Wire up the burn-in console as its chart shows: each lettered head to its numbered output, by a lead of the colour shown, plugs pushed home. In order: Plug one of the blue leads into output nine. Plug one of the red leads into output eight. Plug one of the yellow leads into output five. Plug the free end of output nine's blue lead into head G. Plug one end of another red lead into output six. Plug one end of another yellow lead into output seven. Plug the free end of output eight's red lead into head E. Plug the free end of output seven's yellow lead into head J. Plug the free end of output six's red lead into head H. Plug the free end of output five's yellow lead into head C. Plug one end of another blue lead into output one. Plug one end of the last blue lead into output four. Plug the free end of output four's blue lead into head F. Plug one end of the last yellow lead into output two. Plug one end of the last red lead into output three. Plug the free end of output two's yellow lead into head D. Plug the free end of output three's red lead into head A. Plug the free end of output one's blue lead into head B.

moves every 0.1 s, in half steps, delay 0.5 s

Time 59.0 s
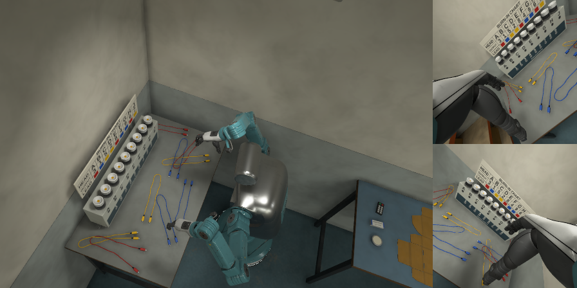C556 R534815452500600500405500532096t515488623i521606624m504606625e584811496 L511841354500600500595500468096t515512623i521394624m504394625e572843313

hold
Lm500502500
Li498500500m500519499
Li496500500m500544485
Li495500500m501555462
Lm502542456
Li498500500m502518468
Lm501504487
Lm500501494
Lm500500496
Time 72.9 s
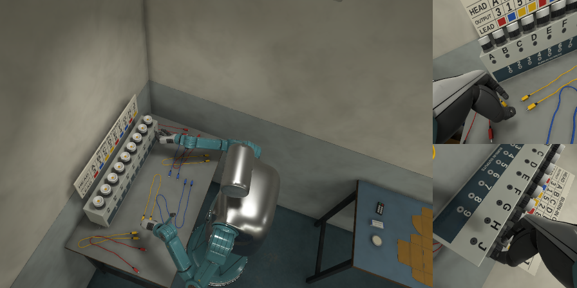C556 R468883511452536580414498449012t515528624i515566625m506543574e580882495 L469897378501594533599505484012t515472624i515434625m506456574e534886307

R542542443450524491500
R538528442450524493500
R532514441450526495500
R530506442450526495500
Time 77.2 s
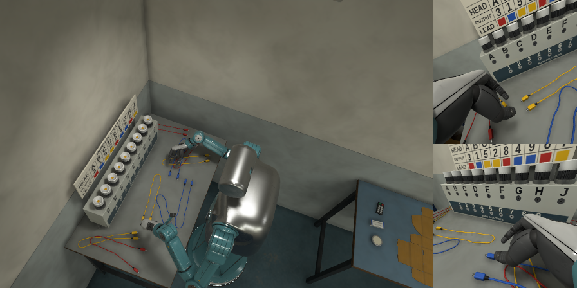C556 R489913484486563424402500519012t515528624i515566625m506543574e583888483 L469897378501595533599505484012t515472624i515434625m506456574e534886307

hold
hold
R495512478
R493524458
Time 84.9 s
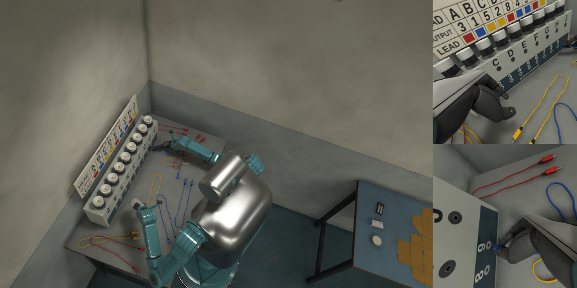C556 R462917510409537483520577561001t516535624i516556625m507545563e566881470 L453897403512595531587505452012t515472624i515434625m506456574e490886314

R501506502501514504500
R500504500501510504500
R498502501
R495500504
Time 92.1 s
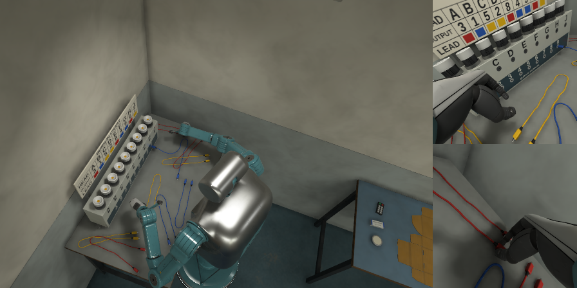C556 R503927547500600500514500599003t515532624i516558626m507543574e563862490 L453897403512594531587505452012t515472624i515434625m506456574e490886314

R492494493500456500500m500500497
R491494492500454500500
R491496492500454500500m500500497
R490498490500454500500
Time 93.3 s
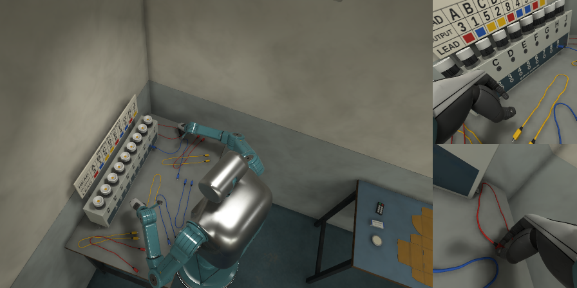C556 R497925542500600501434500575000t515535624i517556625m507544564e579859496 L453897403512594531587505452012t515472624i515434625m506456574e490886314

R492506493500484500500t503521492i503480491
R494504495t501507498i501493498
Rt500499500i499500500
Rt500498500i498501500
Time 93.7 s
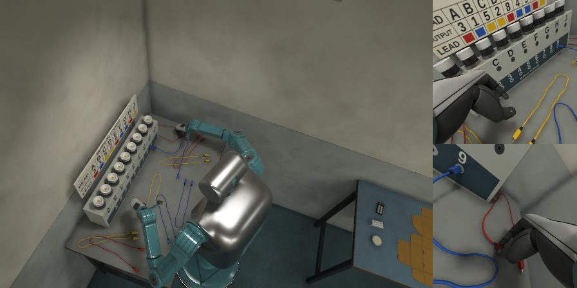C556 R496925540500600501417500556001t515535624i517556625m507545562e579858497 L453897403512595531587505452012t515472624i515434625m506456574e490886314

Rt500498500i499501500
Rt500498499i499502499
Rt500495500i499506499m500500502
Rt500494500i499508499m500497504
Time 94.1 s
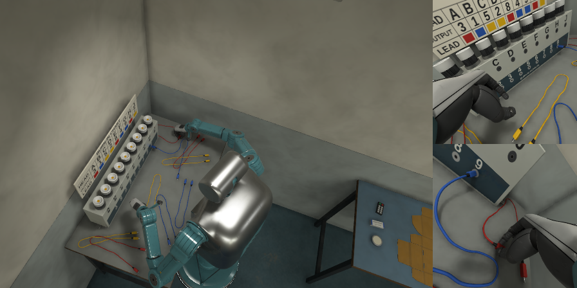C556 R495926539500600500412500547001t515534624i518557626m507545562e578858497 L453897403512594531587505452012t515472624i515434625m506456574e490886314

Ri499506500m500500505
Rt500499501m500498506
Rm500500503
Rm499500506
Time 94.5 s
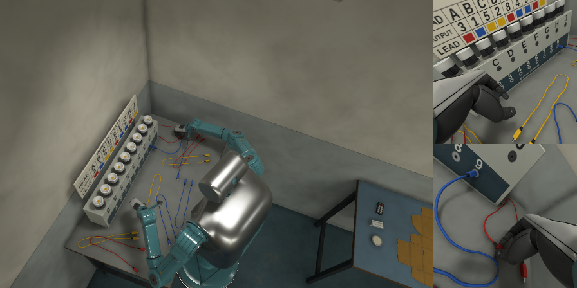C556 R495926539500600500412500547006t515531624i516559625m507545562e578858497 L453897403512594531587505452012t515472624i515434625m506456574e490886314

Rm499502504
hold
R500498500m500500502
R500480500
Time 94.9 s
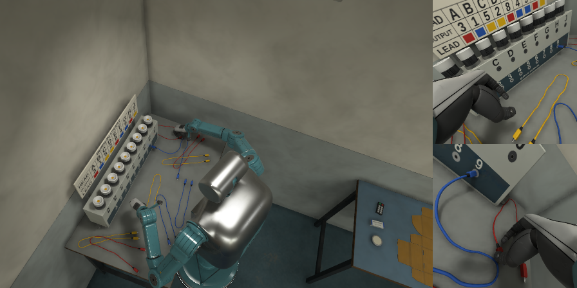C556 R495926539500600500412500547013t515526624i515566625m507543569e578858497 L453897403512594531587505452012t515472624i515434625m506456574e490886314

R500460500
R500442500
R502436499
R500444500
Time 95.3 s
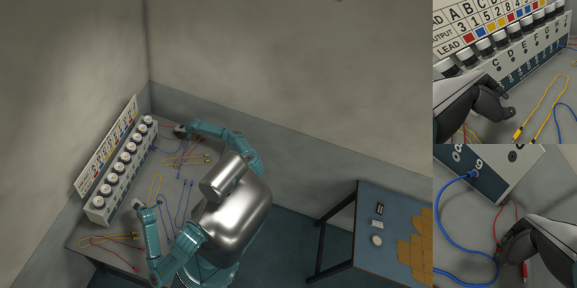C556 R495926539500600500412500547013t515527625i515566625m506544573e578858497 L453897403512594531587505452012t515472624i515434625m506456574e490886314

R500460500
R500480500
R500492500
hold
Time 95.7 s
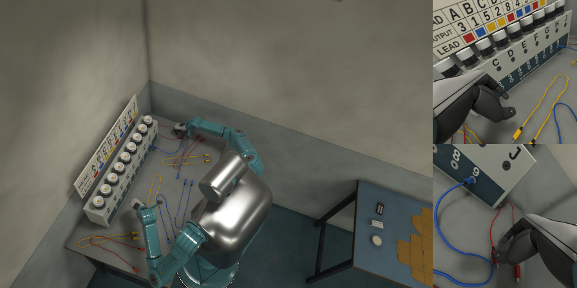C556 R495917539500600501412500547013t515527625i515566625m506543574e581854499 L453897403512594531587505452012t515472624i515434625m506456574e490886314

hold
hold
R492500486496506505500
R484498472494512512500
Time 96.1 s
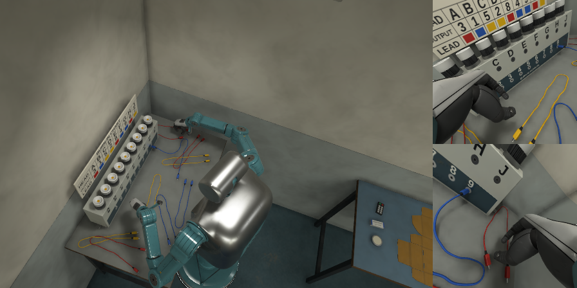C556 R495910539500600500412500547013t515527625i515566625m506543574e582852501 L453897403512594531587505452012t515472624i515434625m506456574e490886314

R481498465490524520500
R482496463489536528500
R481498459489542536500
R480498457492542539500e529544475
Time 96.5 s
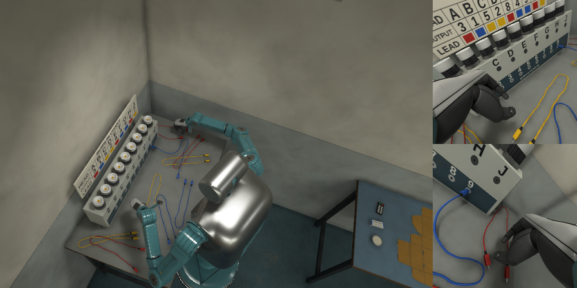C556 R494910537498600499413498550013t515527625i515566625m506543574e583852500 L453897403512595531587505452012t515472624i515434625m506456574e490886314

R478500454495542539500
R478500451499542541500
R477500450503542543500
R477500450506540544500
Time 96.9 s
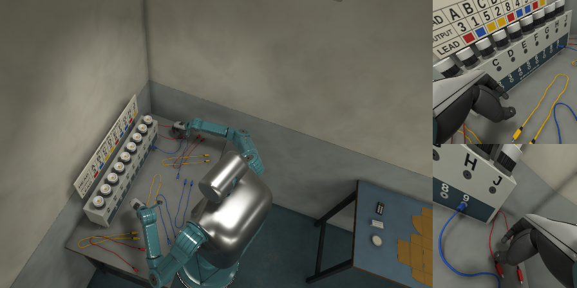C556 R489909530479598495427488567013t515527625i515566625m506543574e588858498 L453897403512594531587505452012t515472624i515434625m506456574e490886314

R474502449511540542500
R473504448515542539500e464578384
R470506445519540538500e452564381
R469506443523540537500e441544389
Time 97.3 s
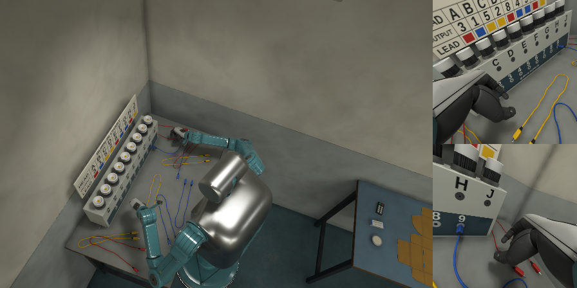C556 R484909521451587504456472585012t515527625i515566625m506543574e591872487 L453897403512594531587505452012t515472624i515434625m506456574e490886314

R466508443527536532500e434522420
R467508447528532527500e427504447
R470506460522522519500
R475506471514512512500
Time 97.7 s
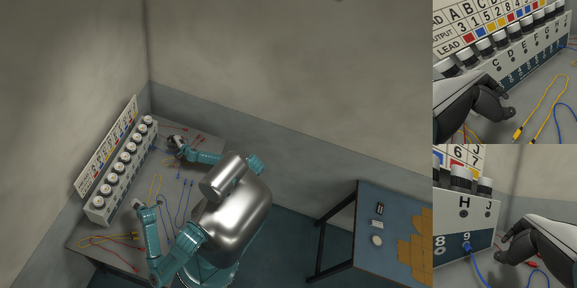C556 R478908511433569528492456589012t515527625i515567625m506543574e584888465 L453897403512595531587505452012t515472624i515434625m506456574e490886314

R485506484
R492506493
hold
R498502501
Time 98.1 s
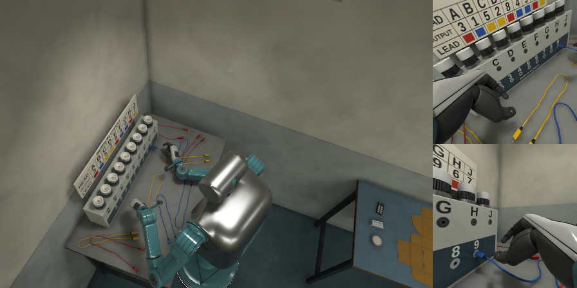C556 R471909502431548554521442579012t515527625i515566625m506543574e571890452 L453897403512595530587505452012t515472624i515434625m506456574e490886314

hold
hold
hold
R484510512502502499500
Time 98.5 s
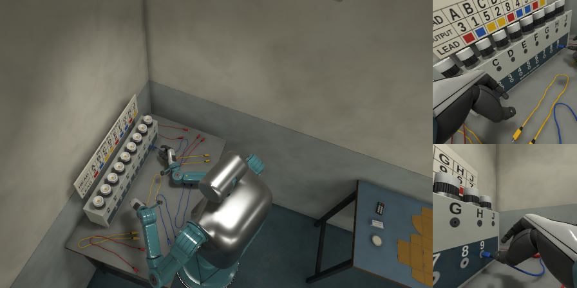C556 R469910500431545556524440577012t515527625i515566625m506543574e567889450 L453897403512594531587505452012t515472624i515434625m506456574e490886314

R469522526
R458526534
R457528536t500504499i500498500
R463524531t500506499i500496500e432458514
R473518521t500506500e443460511
R487510512i500496500e466474505
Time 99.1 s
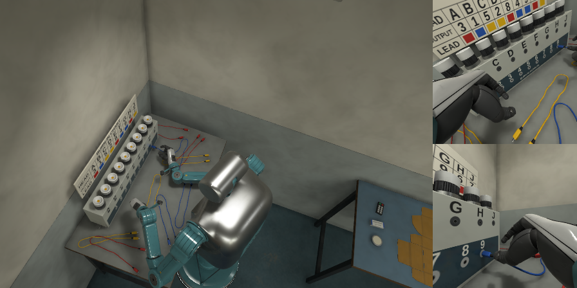C556 R466912502431545557524439576012t515527625i515566625m506543574e562887451 L453897403512595531587505452012t515472624i515434625m506456574e490886314

R496502505t500498500i500496500e488490501
Ri500496500e498500501
Ri500495500
Ri500495500
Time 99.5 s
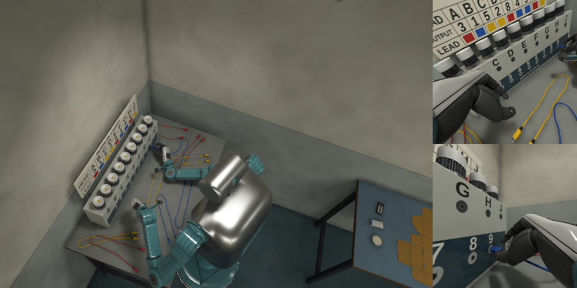C556 R458917508431544557524439576006t515532624i515564625m506543574e548879453 L453897403512595531587505452012t515472624i515434625m506456574e490886314

Ri500495500
Rt501503500i501497499
R497502500t501512497i502489495m500500498
R489506496t502522492i504480490m500500497
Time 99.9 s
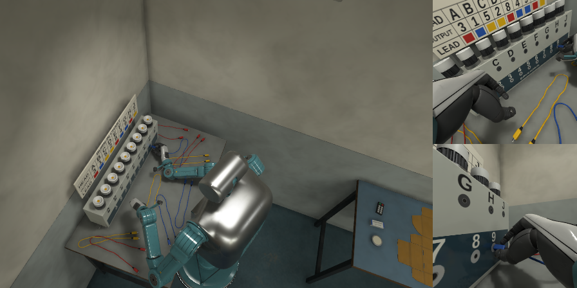C556 R458917509431545557524440576006t515530624i516559625m506543574e547878453 L453897403512595531587505452012t515472624i515434625m506456574e490886314

R480504493t503527489i505475487m500500497
R478504494t503525490m500500497
R479502499t503523491m500500497
R481502502m500500497
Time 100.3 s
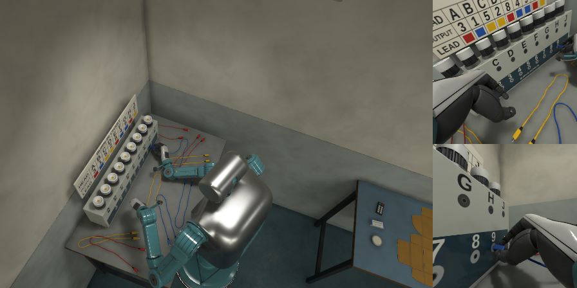C556 R458917509431545557524440576003t515532624i516556625m506543574e547878453 L453897403512595531587505452012t515472624i515434625m506456574e490886314

Rt504523490m500500497
R487502500m500500497
hold
Rt505522491m500500497
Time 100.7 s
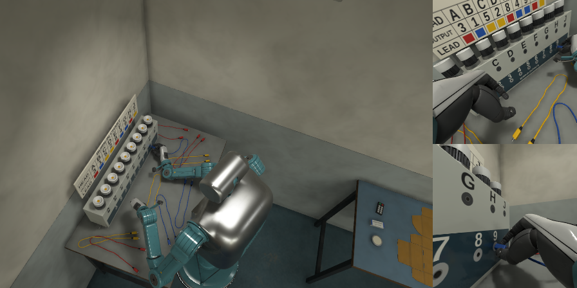C556 R456918509432544559525439575000t514535623i516557625m506543570e539872450 L454897403511595531587505452012t515472624i515434625m506456574e490886314

hold
hold
Rm500501498
R489500498
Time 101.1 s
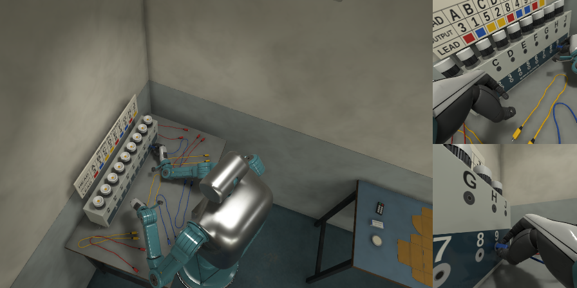C556 R456918509432544558525439575000t513536622i516558625m506544567e536869449 L454897403511595531587505452012t515472624i515434625m506456574e490886314

R485496497e504504505
R484496495e505506504
R484500492e494496495
R486502491e483486488
Re486486491
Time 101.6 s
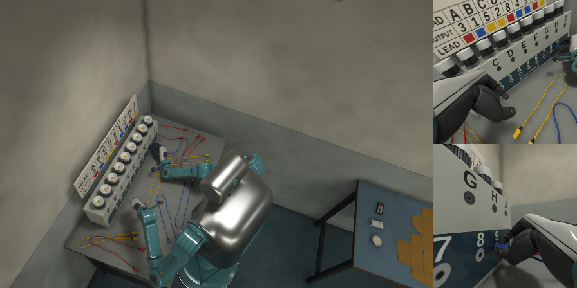C556 R456918509432544559525439575000t513537622i516558625m507545563e536870449 L454897403511594531587505452012t515472624i515434625m506456574e490886314

hold
hold
R492498493500498500500t503512496i503482494e519516508
R498496494500500500500t501502499i501497499e536532518
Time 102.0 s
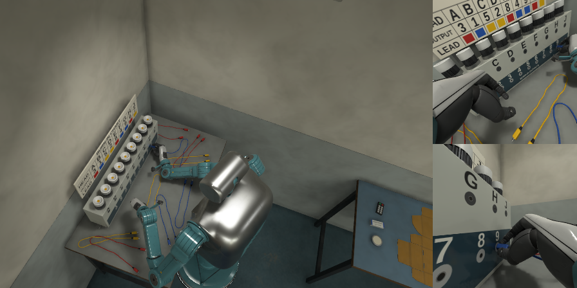C556 R455918509432544559525439575000t512538622i516559625m507545563e535870448 L454897403511595531587505452012t515472624i515434625m506456574e490886314

Rt500499500i500501500
R498498497t500499500
Rt501498500i500501500
Rt501497500i500501499
